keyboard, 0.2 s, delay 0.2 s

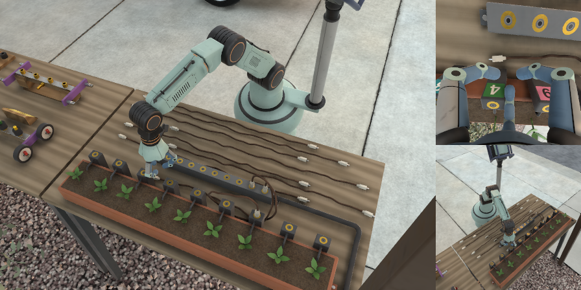R -239 981 721, -2 100 -1, 65 0 -76, 29, tips 0 -23 132, 20 11 132, -17 13 131. Base. Camera 1908, -3 77 64, 100 3 0

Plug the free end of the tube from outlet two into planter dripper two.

> f2 z2 middle -1 0 0
